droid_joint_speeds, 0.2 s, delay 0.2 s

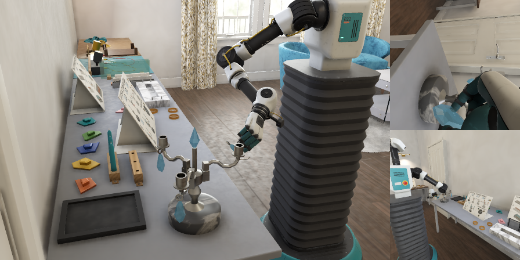R joints -41 47 114 -28 -57 42, 279 -508 157, -1 -70 -71, 100 -7 5, 12, tips 15 28 124, 15 65 125, 7 45 65, -10 42 57, -21 41 52. Torso joints 447. Base. Camera 1291 -876 697, -90 19 -40, 20 98 0

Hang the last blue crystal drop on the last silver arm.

[0.41, -0.64, -0.39, -0.84, 0.22, -0.44, 1.00, 0.000, 0.000, 0.000, 0.000, 0.000, 0.000, 0.000, 0.000, 0.000, 0.000, 0.000, 0.000, 0.000, 0.000, 0.000, 0.000, 0.000, 0.000, 0.00]
